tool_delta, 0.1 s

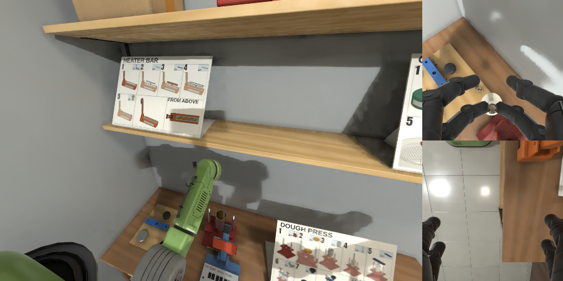R 610 636 -98, 0 100 0, 29 0 96, 126, tips 18 -74 147, 18 74 147, -18 74 147, -18 -74 147. L -76 574 526, -27 85 46, 86 0 50, 32, tips 19 24 147, 18 -24 146, -18 -11 143, -18 11 143. Base. Camera 870, 0 49 87, 100 0 0

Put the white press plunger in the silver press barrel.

R500499500500500500500i500500500m500500500 L481535465488499520500t500500500i500500500m500516492r500484492
